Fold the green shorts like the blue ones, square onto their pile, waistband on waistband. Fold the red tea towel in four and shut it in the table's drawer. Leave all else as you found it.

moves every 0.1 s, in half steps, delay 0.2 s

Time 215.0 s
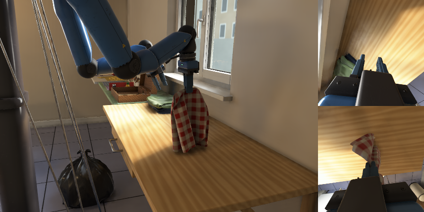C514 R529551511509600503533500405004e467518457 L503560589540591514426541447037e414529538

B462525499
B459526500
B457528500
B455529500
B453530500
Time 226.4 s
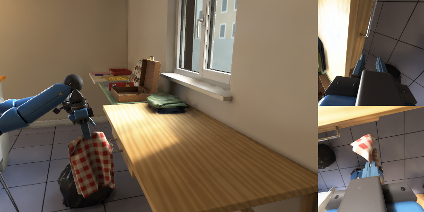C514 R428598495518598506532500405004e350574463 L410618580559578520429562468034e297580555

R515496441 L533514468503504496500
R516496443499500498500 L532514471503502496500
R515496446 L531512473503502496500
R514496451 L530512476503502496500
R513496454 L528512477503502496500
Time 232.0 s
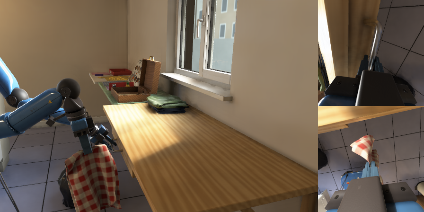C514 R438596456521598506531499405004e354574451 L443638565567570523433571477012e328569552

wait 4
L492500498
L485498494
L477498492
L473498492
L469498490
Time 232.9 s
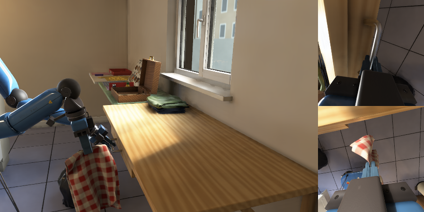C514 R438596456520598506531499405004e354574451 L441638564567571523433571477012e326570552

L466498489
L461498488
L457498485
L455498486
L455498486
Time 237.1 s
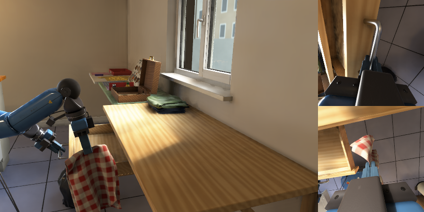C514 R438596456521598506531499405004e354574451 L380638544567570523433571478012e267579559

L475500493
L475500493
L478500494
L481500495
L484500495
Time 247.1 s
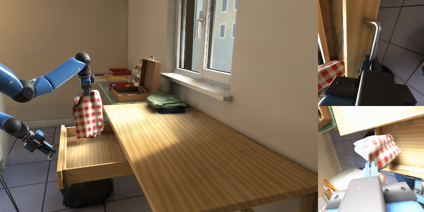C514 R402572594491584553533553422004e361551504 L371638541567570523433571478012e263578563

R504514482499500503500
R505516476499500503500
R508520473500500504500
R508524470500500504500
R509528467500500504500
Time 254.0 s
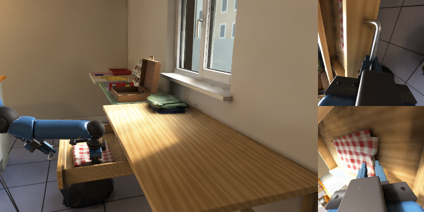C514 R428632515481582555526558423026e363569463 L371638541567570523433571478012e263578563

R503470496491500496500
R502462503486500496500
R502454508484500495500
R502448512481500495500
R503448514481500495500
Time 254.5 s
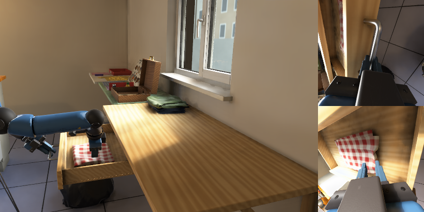C514 R429621514485587547528549417026e361569463 L371638541567570523433571478012e263578563

R505446520484500495500
R503448526486500496500
R502448533488498495500
R503452537489498497500
R505454541489500497500
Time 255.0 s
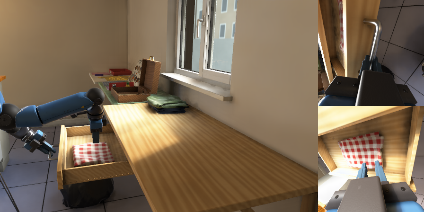C514 R430608519489593534529536411026e363567468 L371638541567570523433571478012e263578563

R504458539489500497500
R503466535492500498500
R501476527495500498500
R501488513
R500496504
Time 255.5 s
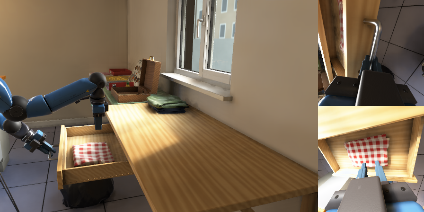C514 R431596530491596525531526409026e368561478 L371638541567570523433571478012e263578563

hold
hold
L500500500500500500519
hold
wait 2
L500500500
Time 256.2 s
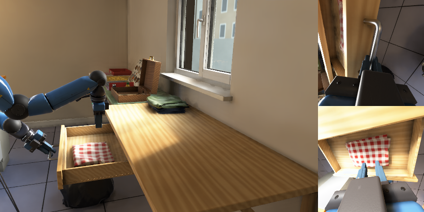C514 R431596530491597525531526409026e369561478 L371638541567570523433571478016e263578563

hold
L496494497
L488486495
L481480495
L475474493
L479474496497500502500
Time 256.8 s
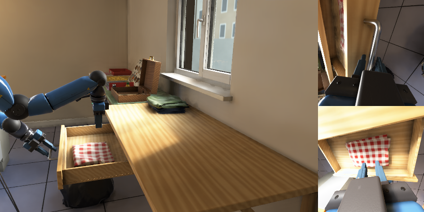C514 R431596530491597525531526409026e369561478 L370637541567570523433571478031e262577564

L487480505494496506500
L492480514492494507500
L492478518491492508500
L490474524487490510500
L488472527486490512500
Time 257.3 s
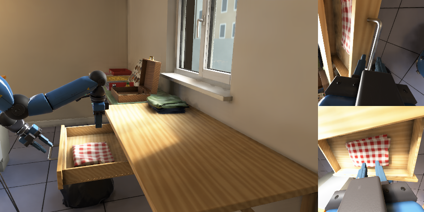C514 R431596530491597525531526409026e369561478 L365631541564573522432568473031e258576566

L487468530485488513500
L487466535483486514500
L487464537481486515500
L486464540478484517500
L486466545476482518500
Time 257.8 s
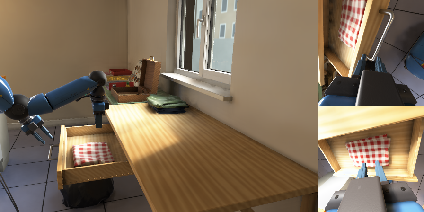C514 R431596530491597525531526409026e369561478 L361622550552584516428553455031e253575559

L485472547476482518500
L485478547476482518500
L488484548476482514500
L492486551473482508500
L496488555471482505500
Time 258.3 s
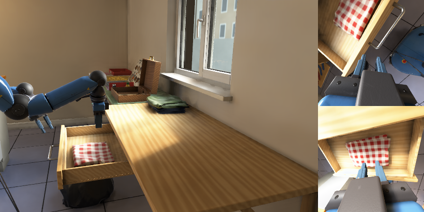C514 R431596530491597525531526409026e369561478 L358614562537593504430530435031e259577549

L503490558471482502500
L508490560470480501500
L512490562470480501500
L516490565470482501500
L521492566469482501500
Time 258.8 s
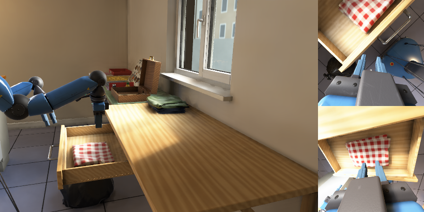C514 R431596530491597525531526409026e369561478 L357611577534592483442507419031e273580545

L523492565469482501500
L525490564471482502500
L528490562471482502500
L531492559470482501500
L531494556470482501500
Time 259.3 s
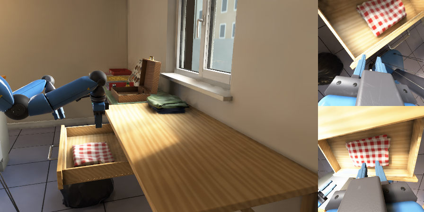C514 R431596530491597525531526409026e369561478 L363608595538585463457481412031e289580559

L532496553471482505500
L533500550472482511500
L535506547474484515500
L536510544475486516500
L538514543476486518500
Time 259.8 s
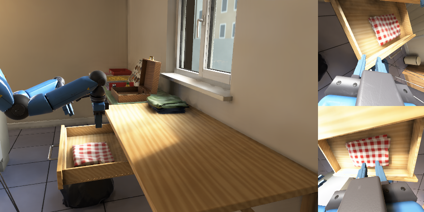C514 R431596530491597525531526409026e369561478 L372607610542573447473454415031e301576577

L539516540478488517500
L537518534481490515500
L535518531484490512500
L533516525484490512500
L528514521485492511500
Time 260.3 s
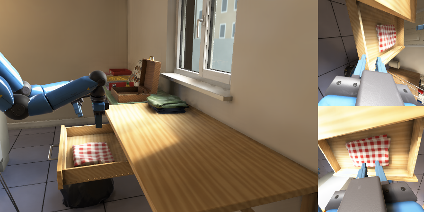C514 R431596530491597525531526409026e369561478 L383612622538565435493432427031e316562597

L527514519489494509500
L523512517492494507500
L513506511494496506500
L504502503
hold
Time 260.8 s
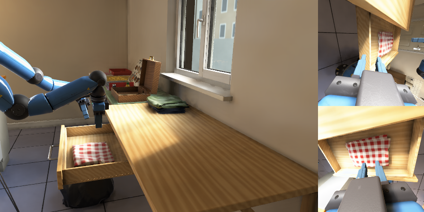C514 R431596530491597525531526409026e369561478 L391616627538560430503423436031e327544612

hold
hold
R499510489496500497505
R497524479494500497514
R495538471491500496500
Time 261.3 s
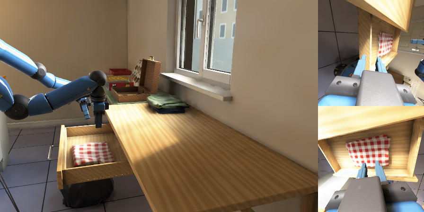C514 R431596530491597525531526409026e369561478 L391616627537560429504423436031e327543612

R494548464488500495522
R494554464486500496500
R496554468486500496515
R496556472488500495500
R494558478491500496504
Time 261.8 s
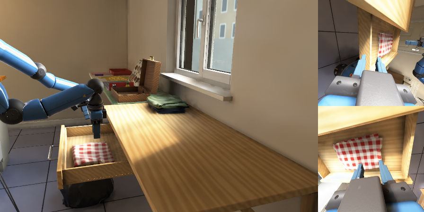C514 R429609521495599514532515406053e363566475 L391616627537560429504423436031e327543612

R495560482492500498500
R497558486494500497500
R497548490495500498500
R497536495
R499516498499500498500
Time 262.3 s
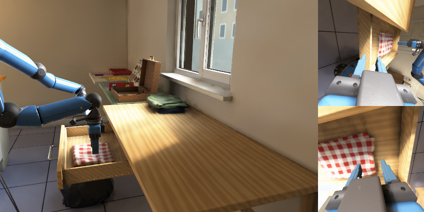C514 R428625516498600506532507406057e360568474 L391616627537560429504423436031e327543612

R499504498499500498503
hold
hold
hold
hold
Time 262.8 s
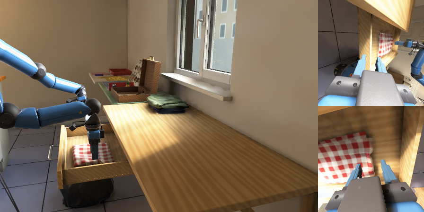C514 R428628516498600505532505405060e360568473 L391616627537560429504423436031e327543612

hold
R498508501497500499495
R497516502496500497487
R497522502495500498500
R498526501495500498485
R500526500496500497500
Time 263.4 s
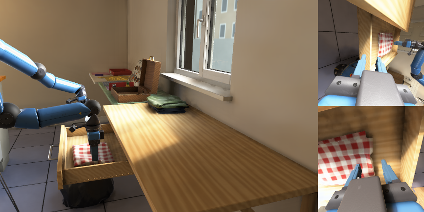C514 R428630516499600503532503405060e359568474 L391616627537560429504423436031e327543612

R499526498497500499496
R499524498
R500518500
hold
R500502500
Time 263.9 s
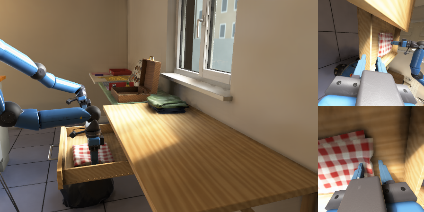C514 R428638516500600500532500405044e360567475 L391616627537560429504423436031e327543612

R500500500502500499484
hold
hold
hold
R500500500498500501486
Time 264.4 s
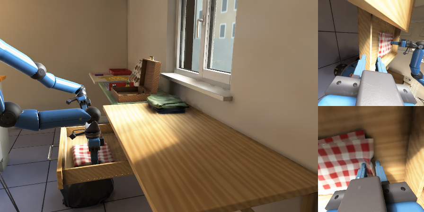C514 R428638516500600501532500405028e360568475 L391616627537560429504423436031e327543612

hold
hold
hold
R500498500502500499493
R500498500502500499493
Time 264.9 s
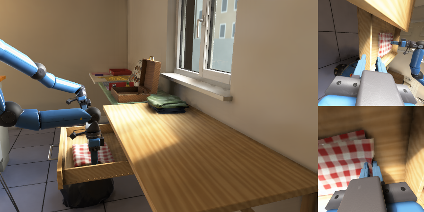C514 R428638516500600500532500405014e360567475 L391616628537560429504423436031e327543612

R497500499500500500495
hold
R500500500
hold
hold
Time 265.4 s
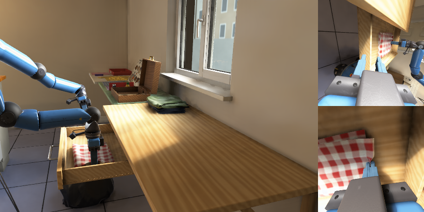C514 R428638516500600500532500405002e360567475 L391616627537560429504423436031e327543612

hold
R500498500500500500513
R500494500500500500526
R498486501
R498478501500500500540
R497478504500500500540
R497482506500500500540
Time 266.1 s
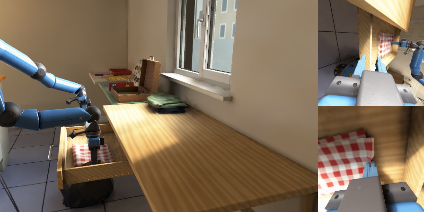C514 R428637516500600500532500405002e360568475 L391616627537560429504423436031e327543612

R498492505500500500529
R499504503
R499514503
R498520501
R500522500
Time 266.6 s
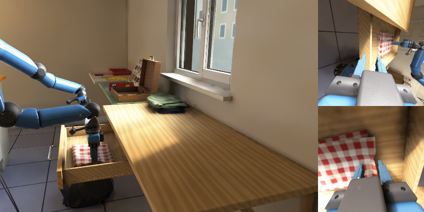C514 R427634517500600500532500405049e359568475 L391616627537560429504423436031e327543612

R500520500
R500514500
R500510500
R500508500
hold
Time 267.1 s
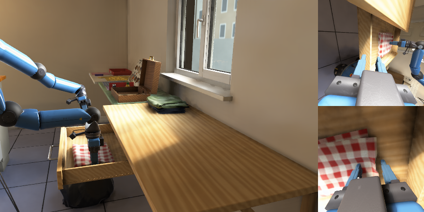C514 R427639518500600500532500405057e360567476 L391616627537560429504423436031e327543612

hold
R500504500500500500495
hold
hold
hold
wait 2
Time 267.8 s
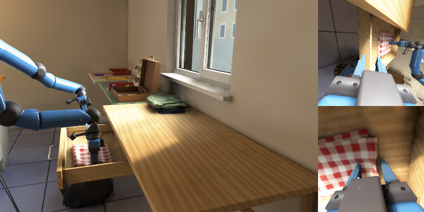C514 R427640518500600501532501405052e360567476 L391616627537560429504423436031e327543612

R501502497497500499495
R500502500
R498502501497502499495
R497504504
R497504504500500500494
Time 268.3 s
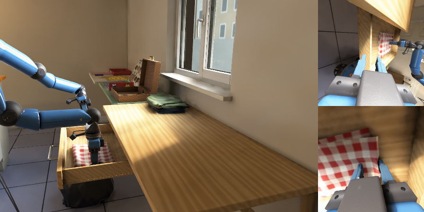C514 R427640518500600500532500405042e360567476 L391616627537560429504423436031e327543612

R496504505
R497504504500500500495
R496502505
R497502504498500501495
R497504504
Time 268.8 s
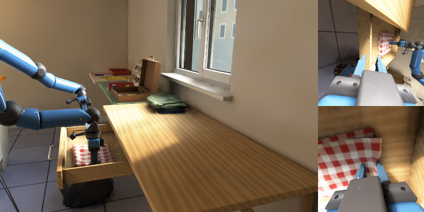C514 R427640519500600501532501405032e360567477 L391616627537560429504423436031e327543612

R496504505500500500495
R496504505
R496504505500500500495
R497504506
R496504505498500501495
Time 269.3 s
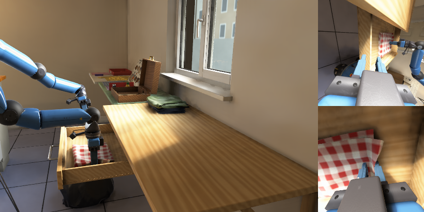C514 R426640521500600500532500405018e360566478 L391616627537560429504423436031e327543612

R496504505
R496504505500500500493
R496504505500500500493
R497504506
R495504507
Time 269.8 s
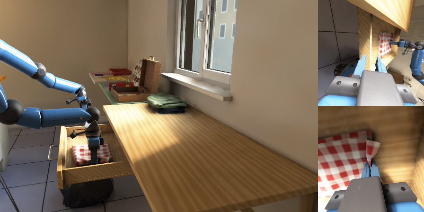C514 R426640522500600500532500405004e360566478 L391616627537560429504423436031e327543612

R495504507
hold
hold
R498504501
hold
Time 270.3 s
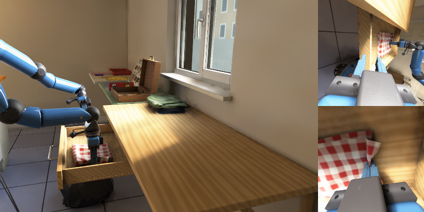C514 R425640524500600500532500405004e361566479 L391616627537560429504423436031e327543612

hold
R498496501
R498488501503500501500
R498480501
R498476501503500501500
R497474504504500503500
R497472504504502503500
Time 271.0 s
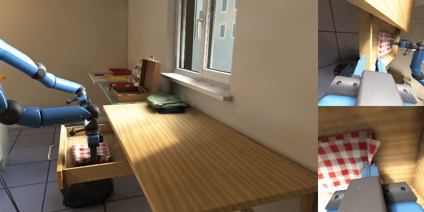C514 R425636524500600501532501405004e360567478 L391616628537560429504423436031e327543612

R498468505504502503500
R498466508505500502500
R498464508
R496462509504500500500
R495460516507500501500
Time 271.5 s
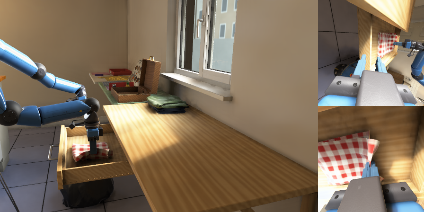C514 R424628526498600505532506405004e359567478 L391616627537560429504423436031e327543612

R492458523507500501500
R491456525507500501500
R489454529507500501500
R489454534507500501500
R487454535510498501500
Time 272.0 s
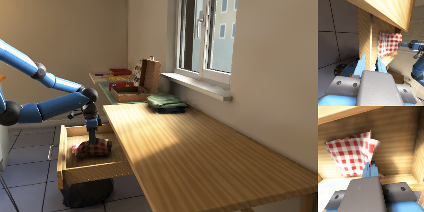C514 R422616532498599512532512406004e359567479 L391616627537560429504423436031e327543612

R487454535510498501500
R487456535507500501500
R488458536509500500500
R487458537509500500500
R487458537509500500500
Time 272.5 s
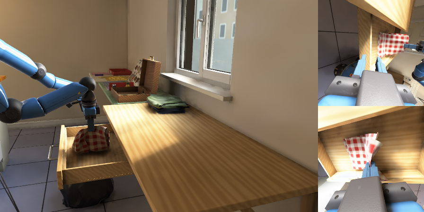C514 R419605541498598519532519407004e359566481 L391616627537560429504423436031e327543612

R486460540509500500500
R486462540510498501500
R485460543510498501500
R484462546509500500500
R485464543509500500500
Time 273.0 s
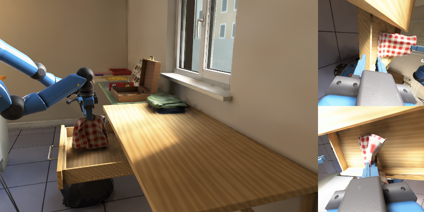C514 R416594552498596528533527410004e360564485 L391616627537560429504423436031e327543612

R485466543511500499500
R484466546511500499500
R484468546508498502500
R485468547509498504500
R483468548509500504500
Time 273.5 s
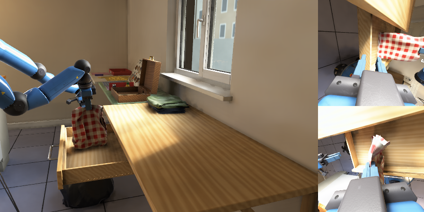C514 R411583565498593536534535413004e360560492 L391616627537560429504423436031e327543612

R483470548506500503500
R483472548506498503500
R483476548509498504500
R482480546509500504500
R485486543506500503500
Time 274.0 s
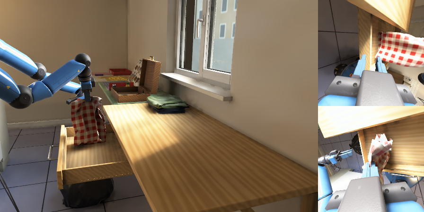C514 R407576578494591542533541415004e361556497 L391616628537560429504423436031e327543612

R486490540504500503500
R487494537504500503500
R488496536504500503500
R487496535504500503500
R488494532504500503500
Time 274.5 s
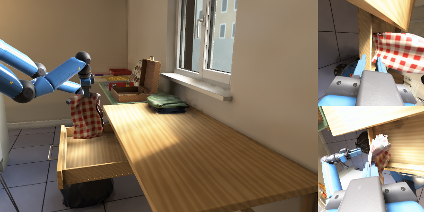C514 R403574590491588546531547417004e361550504 L391616628537560429504423436031e327543612

R490498526502500503500
R491498525502500503500
R492496523
R493498520503500501500
R495498516503500501500
